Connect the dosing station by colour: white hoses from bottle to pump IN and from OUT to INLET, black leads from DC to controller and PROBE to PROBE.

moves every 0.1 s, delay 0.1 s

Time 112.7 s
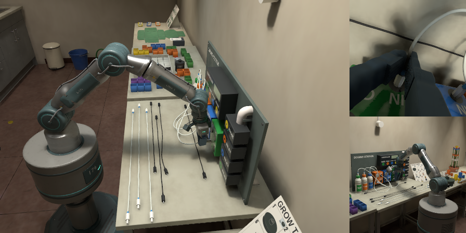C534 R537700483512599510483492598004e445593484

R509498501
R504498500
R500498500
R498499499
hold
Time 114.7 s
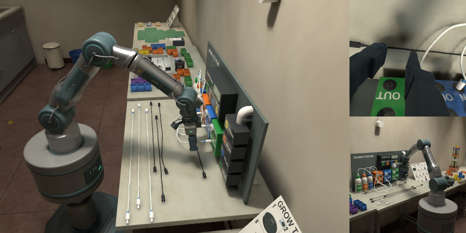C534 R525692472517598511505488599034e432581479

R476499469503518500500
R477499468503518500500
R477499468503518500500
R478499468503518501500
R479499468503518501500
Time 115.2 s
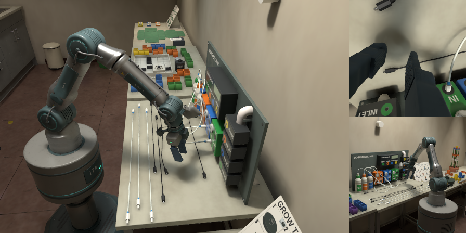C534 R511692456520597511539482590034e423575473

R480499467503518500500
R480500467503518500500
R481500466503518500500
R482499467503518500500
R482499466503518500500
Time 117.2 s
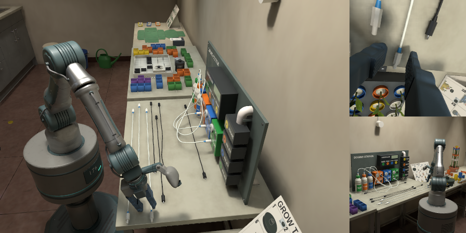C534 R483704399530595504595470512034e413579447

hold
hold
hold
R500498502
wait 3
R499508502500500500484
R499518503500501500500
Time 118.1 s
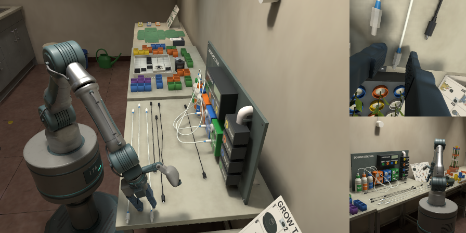C534 R483704399530595504595470512034e413579447

R500519503
R501515502
R502512502
R502511502
R501506501
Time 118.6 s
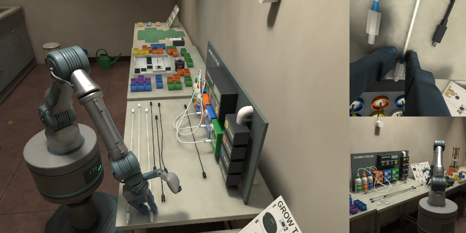C534 R484713400530595504595470511018e417582444

R500503501
hold
R501503501500500500483
hold
hold
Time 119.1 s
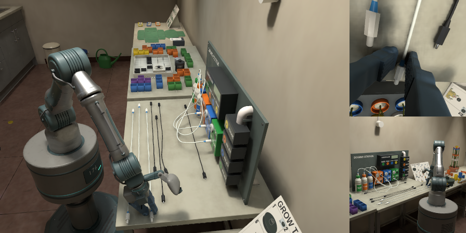C534 R484714400529596503595470511018e418583444

hold
hold
hold
R500497501
R500488501
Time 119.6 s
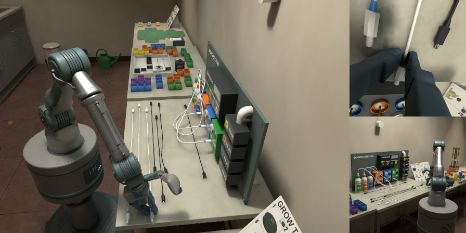C534 R484714400530595503595470511011e418583444

R500480501
R499477501
R499483501
R499491501
hold
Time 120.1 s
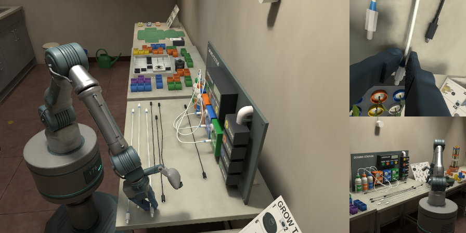C534 R484706400530595503595470511011e415580447

hold
R502490503499494500500
R505480505498488500500
R507475507497484501500
R508474508496483501500
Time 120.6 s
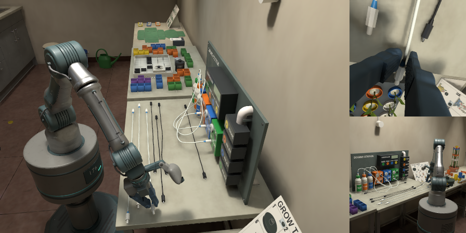C534 R485702401529596505593470520011e414579448

R509474510497483501500
R511474511497483501500
R512476511497482501500
R514478513497482501500
R515480515497483500500
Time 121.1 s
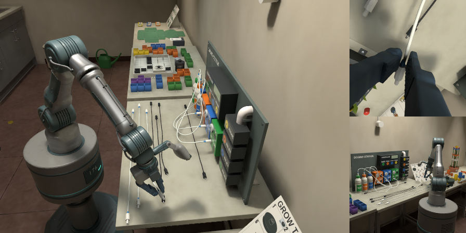C534 R491689405525597507582475551011e413576453

R516482516497483500500
R518485518497483501500
R519488519496483501500
R520492519496483501500
R520494520496483501500
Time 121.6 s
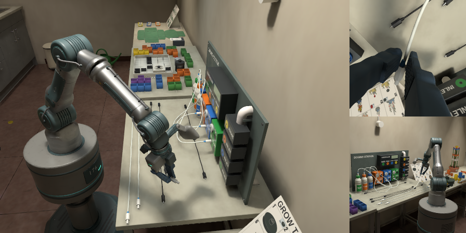C534 R502680414520598508559482579011e418577458

R520498521497483501500
R520500521496483501500
R520503521496483501500
R520505520496483501500
R520507520496483501500
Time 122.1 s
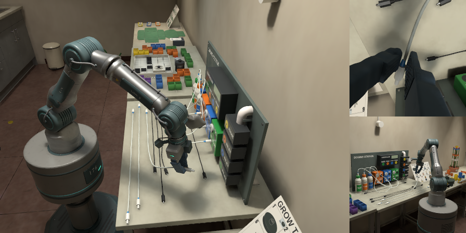C534 R513680424515599507533489594011e425580461

R519508520496483501500
R519509520496483501500
R519510518496483501500
R518511516496485501500
R517511514497487501500
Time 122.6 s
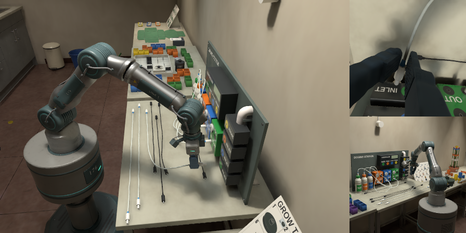C534 R525686434510599503501497600011e435587465

R517512513498492501500
R518514511499497500500
R517514508
R513511505
R506505502
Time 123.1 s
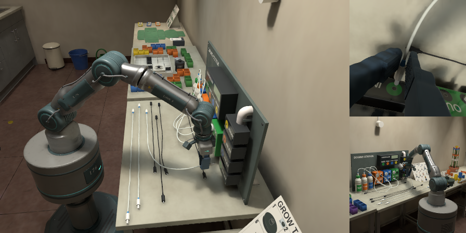C534 R535693440508600501488500599011e444595467

R501500501
hold
R499499500500499500500
hold
hold
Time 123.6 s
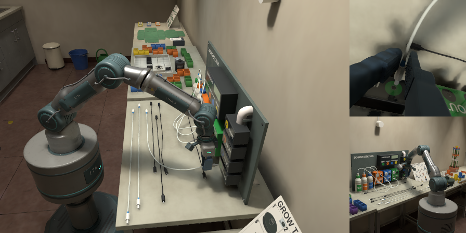C534 R537695440508600501488500599011e446597467

hold
hold
hold
R498498499
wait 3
R504500501
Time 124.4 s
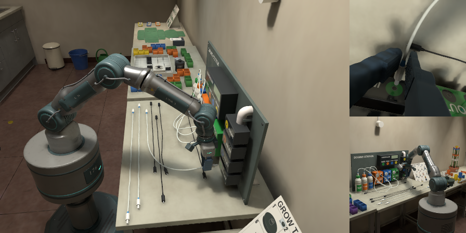C534 R537695440508600501487500599011e446597466

R507500501
R508500501
R506498501500499500500
R504498501
R504498501
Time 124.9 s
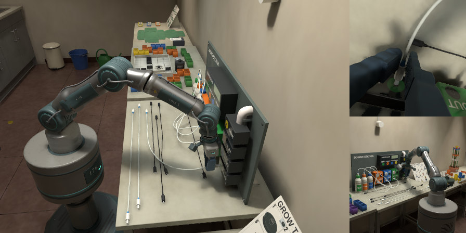C534 R540695440508600501487500599011e448600466

R505498501
R506498501
R506498501
hold
hold
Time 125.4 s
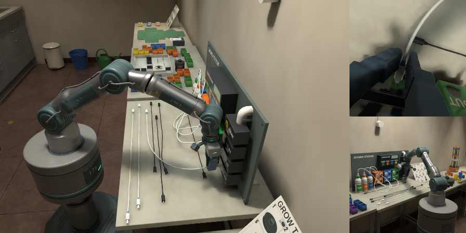C534 R542695440507600501487500599011e450602466

hold
R501499501
R499499500500500499510
R499499500500500499507
hold
hold
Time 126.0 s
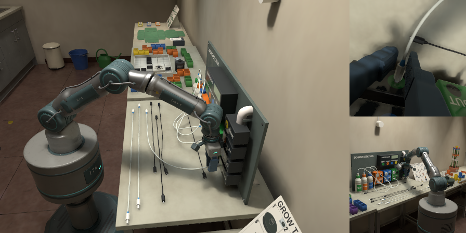C534 R542695440507600501486500599021e450602466

R498499500
R496501500500499498500
R494502499500498496500
R493502499501498494500
R493503499501498495500
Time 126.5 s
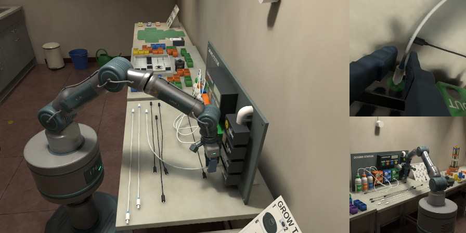C534 R541696440511599501485500599018e448599466

R496501498501499497500
R500500497
hold
hold
R499498500
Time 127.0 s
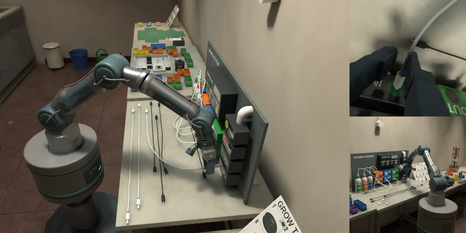C534 R540697439515599503483500599018e445597465

R499498500500500500482
hold
R499499500
hold
hold
hold
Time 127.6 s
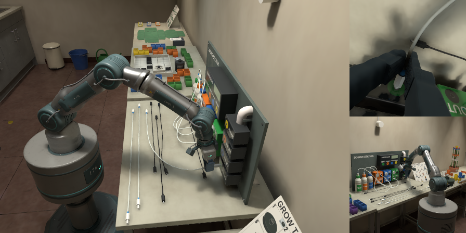C534 R540697439515599503483500599005e445597465

R501498500
R504496500
R508496501
R512495502
R515496502
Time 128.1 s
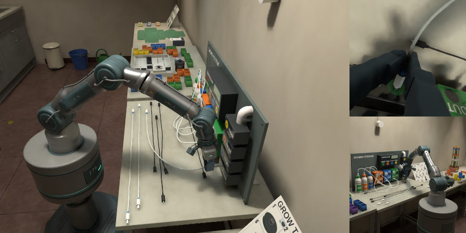C534 R540697439514599503483499599005e446598465

R518496502
R516497502
hold
R513497502
R509497501
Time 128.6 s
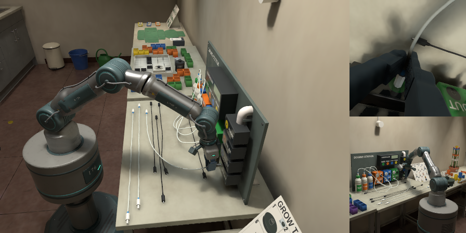C534 R541697439513599503483499599005e449601465

R505498501
R501498500
R499498500
hold
hold
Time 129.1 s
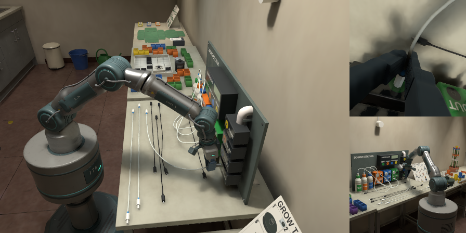C534 R541697439515599503483500599005e447598465

R499498501500500499513
hold
R499498500
hold
R498497500
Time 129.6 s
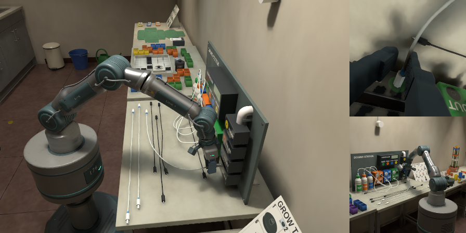C534 R541697439515599503483500599019e446598465

R496489500
R493481500500500500515
R488479505500498501500
R482482512500496501500
R475489524500492502500
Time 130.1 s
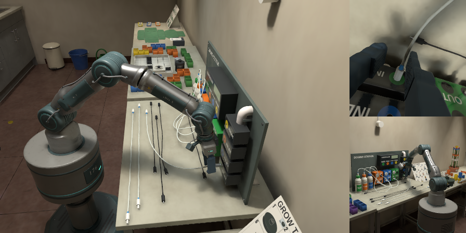C534 R538691440515599503482500598034e443594466

R468496533501487503500
R465499539501484504500
R463499540501484504500
R463500542501484504500
R464500543501484505500
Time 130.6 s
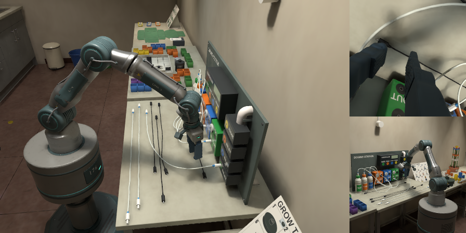C534 R522688458509599507459497591034e433582474

R465500544501483505500
R466500544501483504500
R466500544501484504500
R467500544501484505500
R469500545501484505500
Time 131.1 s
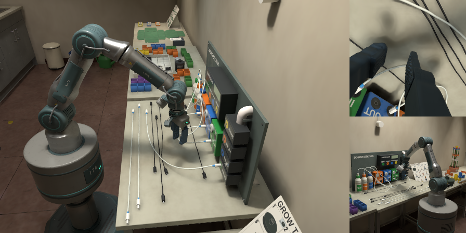C534 R505689482500600509434493574034e424574485

R470501546501483505500
R470501546501483504500
R471501546501484504500
R472501547501484505500
R473501547502484505500
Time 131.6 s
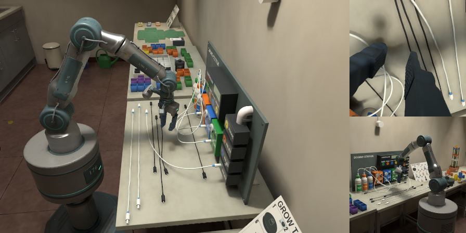C534 R489690508489599508415487550034e418571495

R474502547502484505500
R475501548501484504500
R475501549501484504500
R475501548501484504500
R475502547501484505500
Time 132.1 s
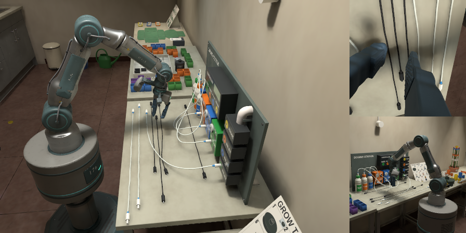C534 R476691535479598504405479522034e417572507

R476503547501484505500
R477505545501485504500
R479508541501486504500
R481514532501491503500
R485519522501496501500
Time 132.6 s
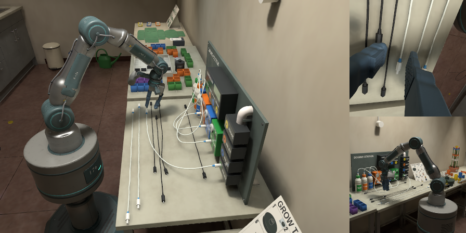C534 R464695562471596496405470491034e418578523

R490520512
R494517505
R497510501
R498502500
hold
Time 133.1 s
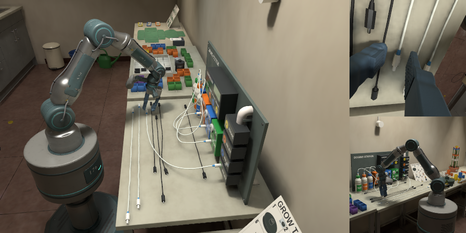C534 R460704567470595496405470490034e420581527

R499498500500500500500
hold
R500500499500500500466
R505503497
R512508496
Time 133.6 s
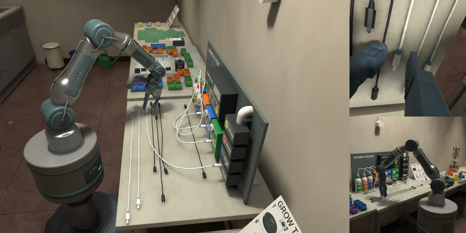C534 R460704567470595496405470490034e421581527

R517512495
R518514495500501500500
R513512496
R506510497
R500509497
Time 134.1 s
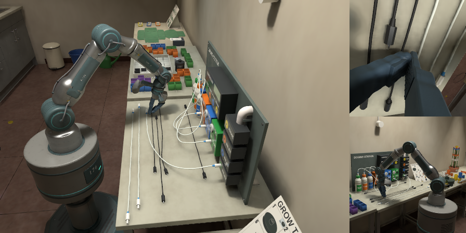C534 R469711565470595497405469490000e428586528

R498508498
R503505500
R509500501
R509498501
R502495501500500499518
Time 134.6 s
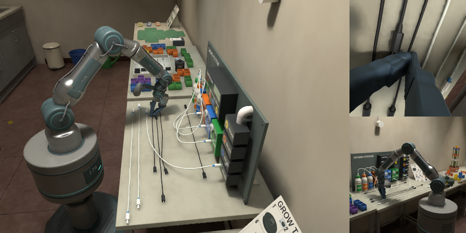C534 R471714565470595497405469490000e430589529

R496486500
R491479501
R483485502
R476496504
R476503504
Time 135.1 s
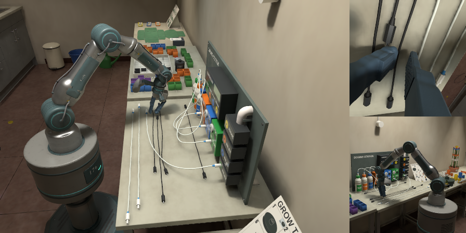C534 R467708566471596497405470490018e425584528

R481505503
R489507501
R494508499
R496508499
R496507499
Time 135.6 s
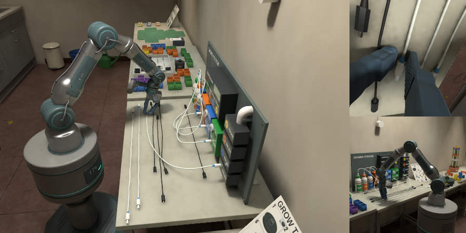C534 R460712567471596497405470490018e423584529

R497505499
R498503499
R498503499
R498503499500500501483
hold
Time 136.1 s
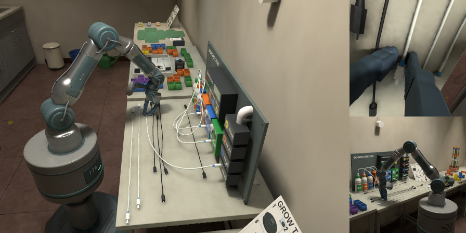C534 R460714567471596497405471490017e424584530

hold
hold
R497497499
R497488499
R499480500
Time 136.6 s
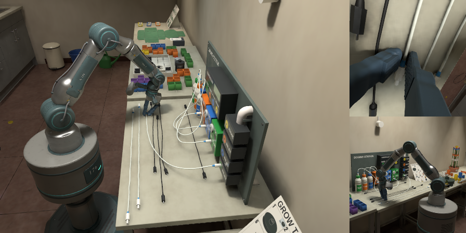C534 R459714567470595497405470490011e424585530

R499478500
R499483499
hold
hold
hold
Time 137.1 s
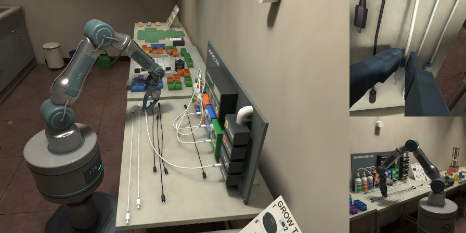C534 R459706567470595497405470490011e421581527

hold
hold
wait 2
R502491493500503499500
R505482486500507498500
R508473479500511498500
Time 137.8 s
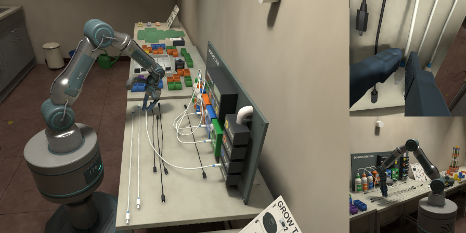C534 R460704565471596498405471493011e420580526

R511469474499513498500
R513467469498515497500
R514467465498516497500
R515468463499516497500
R516471461499516497500
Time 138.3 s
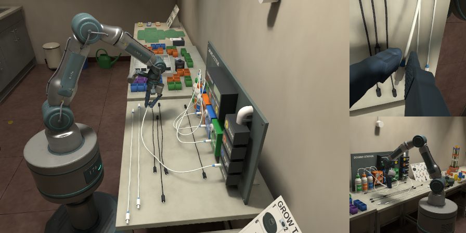C534 R467687549476597504405475520011e413571513

R517475459498516497500
R517479457498516497500
R517483455499516497500
R518487454499516497500
R518492453498516497500
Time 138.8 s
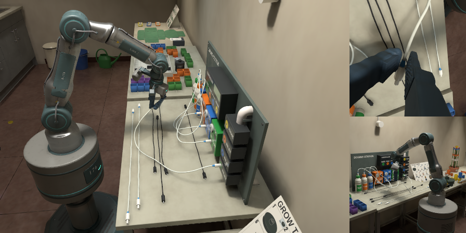C534 R476676526483598509415480549011e406566500

R518496452498516497500
R519500452498516497500
R520503453498516497500
R523506455498516497500
R526508457499517497500
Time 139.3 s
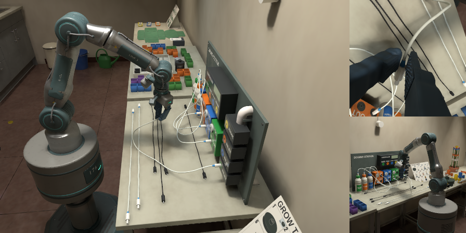C534 R486676499490599511433485573011e408566491

R530510460499516497500
R534511464498516496500
R537513468498516496500
R540515473499516497500
R543517478499517497500
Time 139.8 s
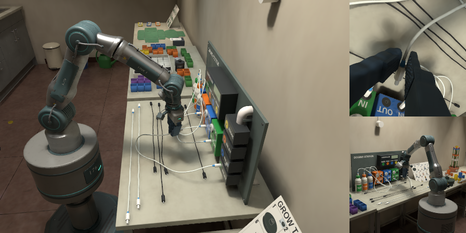C534 R506683477499599511461489592011e423574482

R544518482499517496500
R541518488499515496500
R538517492499513497500
R532517496499508498500
R526516499500504498500
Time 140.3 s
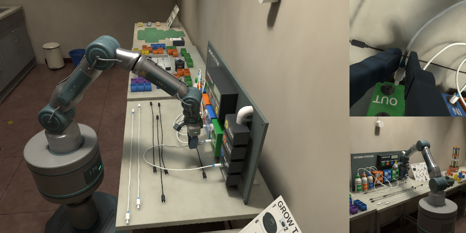C534 R527693470505599509486492599011e439587478

R519514501
R513511502
R507506502
R502501501
hold
